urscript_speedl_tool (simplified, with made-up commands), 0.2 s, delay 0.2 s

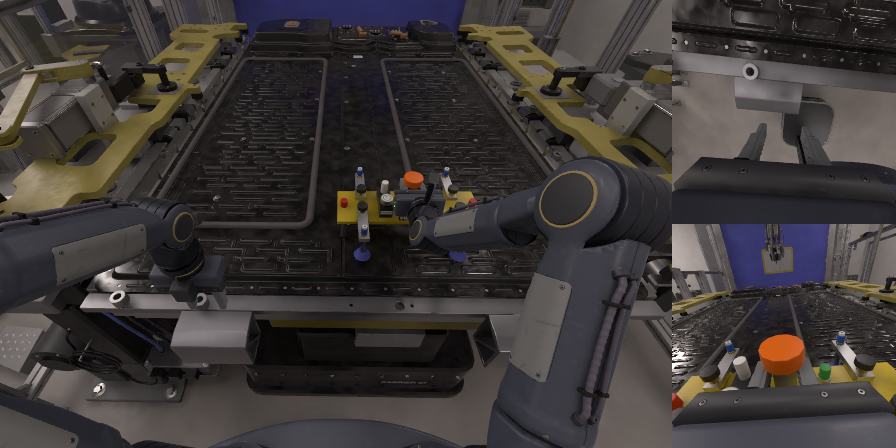R 194 509 628, 1 19 98, 100 0 0, 30. L -250 539 302, 0 100 0, 100 0 0, 48. Base. Head 0 46. Camera 1605, 0 73 69, 100 0 0

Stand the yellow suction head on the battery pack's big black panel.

right: speedl(in_tool([-0.025, -0.001, 0.004, 0.00, 0.00, 0.00]), a=5)
right: rq_move(255)
left: speedl(in_tool([0.000, 0.000, 0.000, 0.00, 0.00, 0.00]), a=5)
left: rq_move(143)
set_base([0.000, 0.000, 0.00])
set_head([0.00, 0.00])
